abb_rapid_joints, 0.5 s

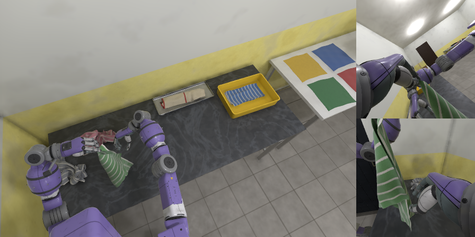R joints 96 14 -52 27 108 -96 -41, 565 -73 282, -50 30 -81, 41 91 8, 28, tips 15 25 124, 21 68 125, 4 68 125, -13 69 122. L joints 85 14 -16 73 104 -91 -41, 507 7 488, -6 -67 -74, 6 74 -67, 0, tips 14 -47 123, 21 -53 126, 4 -45 125, -12 -47 121. Torso joints 499. Base. Camera 94 -214 1308, 45 -19 -87, -38 -92 0
T_ROB_R: MoveAbsJ [95.6,14.2,-52.5,27.2,107.9,-96.0,-41.2], vmax, fine, tool0;
T_ROB_R: g_MoveTo 28.1;
T_ROB_R: Set_thumb [15.1,25.2,124.3];
T_ROB_R: Set_index [20.8,68.2,125.1];
T_ROB_R: Set_middle [4.0,68.5,125.4];
T_ROB_R: Set_ring [-12.9,68.6,122.0];
T_ROB_L: MoveAbsJ [85.3,13.7,-16.1,73.3,104.4,-90.5,-41.5], vmax, fine, tool0;
T_ROB_L: g_MoveTo 0.0;
T_ROB_L: Set_thumb [14.2,-46.5,123.4];
T_ROB_L: Set_index [21.5,-52.7,126.2];
T_ROB_L: Set_middle [4.3,-45.4,125.0];
T_ROB_L: Set_ring [-12.4,-47.3,121.2];
Set_torso [499.1];
Set_base [0.0,0.0,0.0];

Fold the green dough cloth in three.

T_ROB_R: MoveAbsJ [92.4,16.7,-51.9,36.5,108.1,-93.4,-36.4], vmax, fine, tool0;
T_ROB_R: g_MoveTo 28.2;
T_ROB_R: Set_thumb [14.9,25.2,124.1];
T_ROB_R: Set_index [20.8,68.4,125.2];
T_ROB_R: Set_middle [4.0,68.4,125.6];
T_ROB_R: Set_ring [-13.0,68.5,122.1];
T_ROB_L: Set_thumb [19.8,-80.5,103.0];
T_ROB_L: Set_index [18.9,-28.7,114.2];
T_ROB_L: Set_middle [5.2,-35.4,119.0];
T_ROB_L: Set_ring [-12.4,-48.1,121.1];
Set_base [0.1,0.2,0.0];
